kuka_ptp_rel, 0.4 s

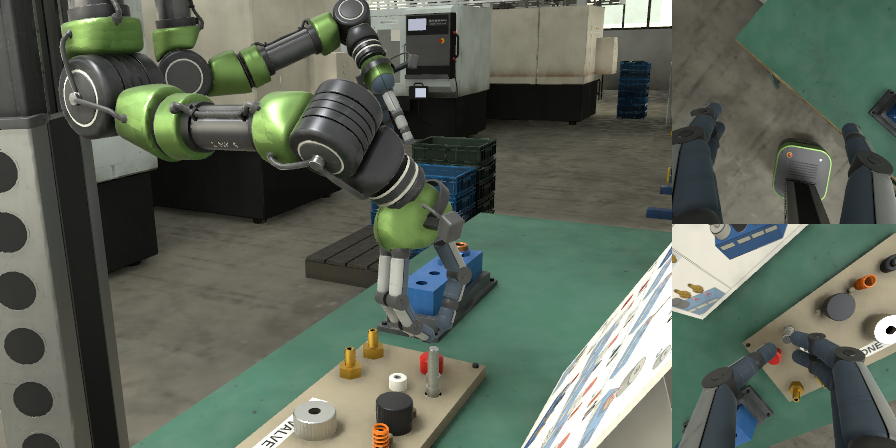R joints 36 -2 94 40 -68 105, 475 -421 99, 16 -8 -98, -87 -48 -10, 15, tips 0 -17 146, 12 15 147, -12 16 147. L joints 12 -4 116 40 -94 84, 507 236 219, 37 7 -93, 8 -100 -4, 126, tips 0 75 145, 12 -74 147, -12 -74 147. Torso joints 831. Base. Camera 376 -1107 397, 0 97 -26, 100 -1 -3

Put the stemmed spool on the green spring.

R: PTP_REL {A1 -0.49, A2 4.96, A3 -8.23, A4 -1.89, A5 -2.80, A6 2.97}
R: GRIP(14.9)
L: PTP_REL {A1 0.05, A2 -0.12, A3 0.17, A4 0.03, A5 -0.03, A6 -0.02}
